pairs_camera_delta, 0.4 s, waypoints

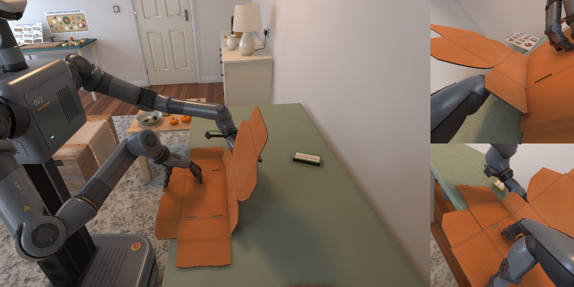R -122 131 944, 4 85 52, 93 -22 29, 96, tips 17 -12 122, 29 104 124, 6 107 125, -18 107 121. L 104 94 1029, 26 96 7, -31 2 95, 27, tips 58 -103 74, 33 -140 100, 6 -152 102, -22 -144 97. Base. Camera 1406, -6 -84 -53

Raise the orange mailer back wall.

R: position x=-1 y=+7 z=+2 rotation rx=-0.3 ry=-0.4 rz=+1.6 thumb thumb_x=+0 thumb_y=+0 thumb_z=+0 index index_x=+0 index_y=+2 index_z=-1 middle middle_x=+0 middle_y=-4 middle_z=+1 ring ring_x=+0 ring_y=+0 ring_z=+0 | L: position x=-1 y=-1 z=+0 rotation rx=+0.1 ry=+0.3 rz=+0.0 grip=+1 thumb thumb_x=+3 thumb_y=+2 thumb_z=+0 index index_x=+0 index_y=-3 index_z=-4 middle middle_x=+0 middle_y=+0 middle_z=+0 ring ring_x=+0 ring_y=+0 ring_z=+0
